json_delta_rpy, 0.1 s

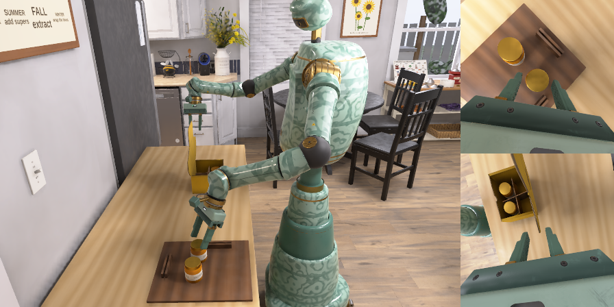R 558 -139 1093, -1 38 -93, 100 5 1, 34. L 428 533 946, 36 26 -90, 59 -81 0, 60. Base. Camera 238 1349 1597, 9 -91 -39, -100 -9 -3

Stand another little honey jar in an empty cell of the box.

{"left": {"position": {"x": 1.4, "y": 0.0, "z": -3.5}}}
